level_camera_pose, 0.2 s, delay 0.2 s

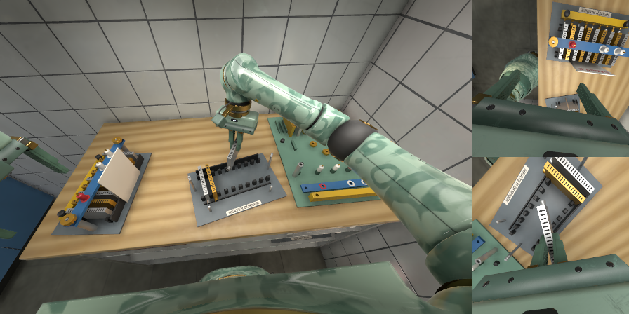R -2 380 335, -5 99 -16, -95 0 32, 11. L -363 267 115, 0 100 1, 8 -1 100, 110. Base. Camera 516, 0 79 61, 100 0 0
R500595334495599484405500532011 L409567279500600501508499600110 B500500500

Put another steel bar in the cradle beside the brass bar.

R489597323504598483403500475000
